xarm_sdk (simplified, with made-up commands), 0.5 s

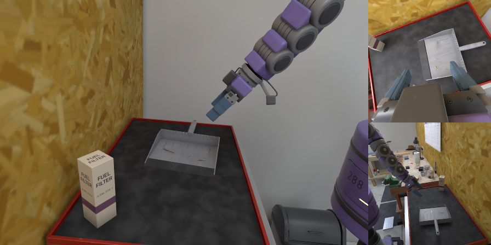R 525 -195 198, 57 -22 -79, -34 -94 1, 94. Camera 703 461 427, -13 -92 -38, -99 11 6
arm.set_servo_cartesian([525.0, -195.1, 198.4, 179.1, -37.5, -19.5])
arm.set_gripper_position(848)

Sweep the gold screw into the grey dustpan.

finish()
